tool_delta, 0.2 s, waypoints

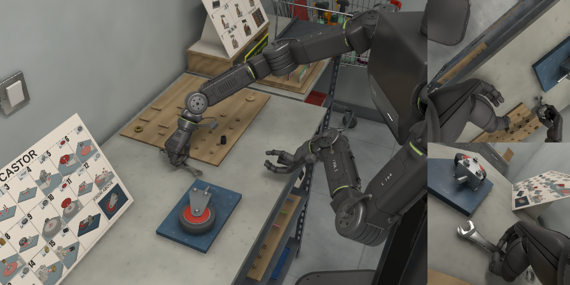R -105 926 1096, 0 100 0, -63 0 -78, 2, tips 15 27 91, 16 47 91, 5 37 56, -9 35 50, -18 34 45. L 165 867 1050, -93 0 37, 0 -100 -1, 26, tips 13 -20 104, 20 -58 105, 5 -59 105, -8 -34 55, -18 -33 50. Base. Camera 938, 0 61 79, 100 0 0

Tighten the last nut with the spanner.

R500500494500500500498t501508497i501495498m500500500r500500500l500500501 L500500500500500500501t500500500i500500500m500500500r500500500l501500499 B500500500
